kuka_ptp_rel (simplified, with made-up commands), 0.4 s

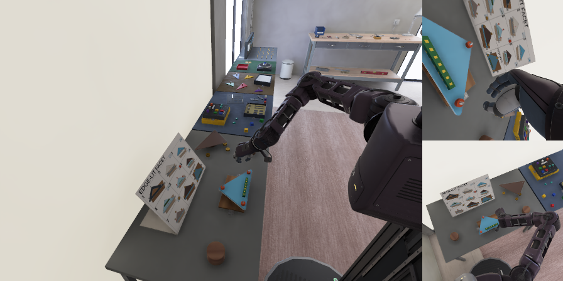R joints 84 53 -120 117 25 -61 62, 470 -204 871, 7 -41 -91, 93 36 -9, 15, tips 13 26 104, 20 53 105, 6 54 105, -8 34 55, -18 33 49. Torso joints 701. Base. Camera 276 492 1501, 37 -72 -59, -90 -43 -3

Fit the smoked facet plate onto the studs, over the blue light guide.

PTP_REL {A1 4.27, A2 -8.94, A3 -5.60, A4 -5.33, A5 4.06, A6 -2.80, A7 -19.43}
GRIP(8.3)
SET_thumb({thumb_x 0.3, thumb_y 1.5, thumb_z 0.4})
SET_index({index_x -0.7, index_y -0.7, index_z -0.3})
SET_middle({middle_x -0.4, middle_y -1.6, middle_z 0.0})
SET_ring({ring_x 0.5, ring_y -0.3, ring_z 0.5})
